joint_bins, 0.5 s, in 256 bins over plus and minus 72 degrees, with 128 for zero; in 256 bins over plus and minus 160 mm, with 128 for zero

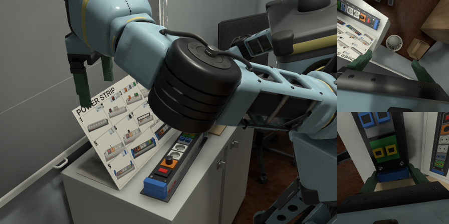R joints 61 51 -72 117 -123 86 -14, 368 -234 43, 0 0 -100, 97 -23 0, 80. L joints 134 41 -93 84 -72 106 -135, 508 264 459, 0 0 -100, 0 100 0, 110. Torso joints 473. Base. Camera 227 821 753, 20 -84 -51, -98 -22 -2

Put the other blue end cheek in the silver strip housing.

131 130 131 133 133 133 129 186 128 128 128 128 128 128 128 254 128 128 128 128
